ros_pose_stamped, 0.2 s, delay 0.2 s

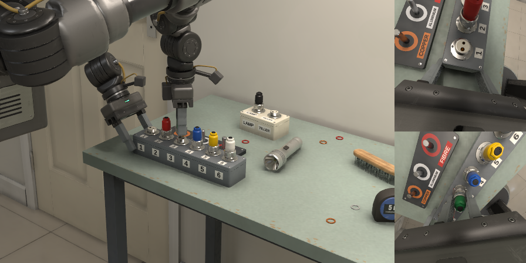R 551 -82 90, 0 0 -100, -62 -79 0, 27. L 528 41 20, 8 -61 -79, -99 -14 0, 70. Base. Camera -449 -1148 723, 64 65 -40, 71 -70 1
right_pose: {position: {x: 0.5511, y: -0.0820, z: 0.0900}, orientation: {x: -0.945, y: 0.326, z: -0.001, w: 0.000}}
right_gripper: {position: 0.0267}
left_pose: {position: {x: 0.5275, y: 0.0411, z: 0.0201}, orientation: {x: 0.713, y: -0.621, z: 0.245, w: 0.213}}
left_gripper: {position: 0.0695}
base: {forward: 0.0000, left: 0.0000, turn_left: 0.000}

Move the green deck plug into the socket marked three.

right_pose: {position: {x: 0.5515, y: -0.0818, z: 0.0783}, orientation: {x: -0.946, y: 0.326, z: -0.002, w: 0.001}}
right_gripper: {position: 0.0000}
left_pose: {position: {x: 0.5275, y: 0.0409, z: 0.0200}, orientation: {x: 0.714, y: -0.621, z: 0.244, w: 0.213}}
left_gripper: {position: 0.0595}
base: {forward: 0.0002, left: 0.0000, turn_left: 0.000}
